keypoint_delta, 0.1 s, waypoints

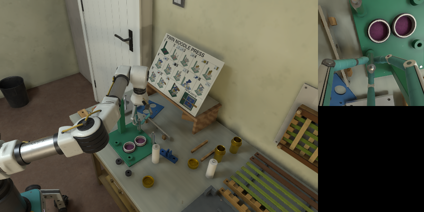R -70 844 870, -3 100 0, -100 -3 4, 12, tips 0 -12 198, 10 6 199, -11 7 199. Base. Camera 929, 3 64 77, 100 -4 0

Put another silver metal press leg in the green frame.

R500507501495499500507500499t500499500i500500501m500500501 B500500500
